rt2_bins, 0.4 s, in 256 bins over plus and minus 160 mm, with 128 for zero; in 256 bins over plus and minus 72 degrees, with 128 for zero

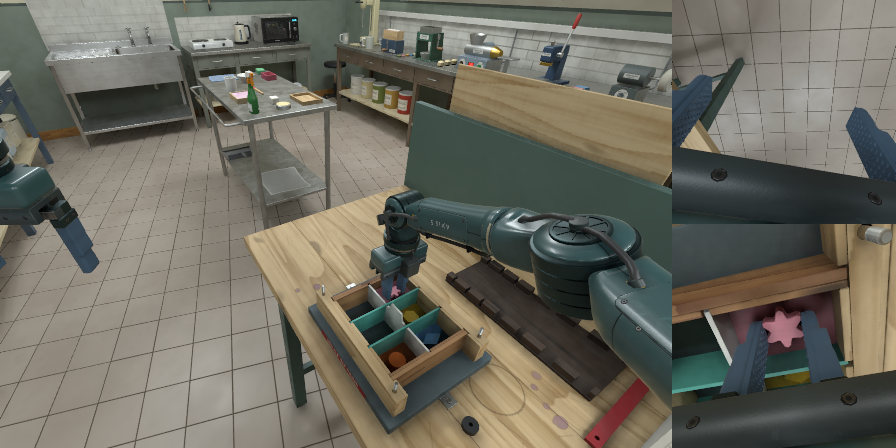R 609 -127 60, -1 0 -100, 51 -86 -1, 28. L 421 371 316, 1 0 -100, 0 100 0, 110. Base. Head 0 36. Camera 117 0 594, 81 0 -59, 0 -100 0

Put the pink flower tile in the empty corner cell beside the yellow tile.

0 127 128 114 128 128 128 254 128 128 128 128 128 128 0 128 128 128 128 128
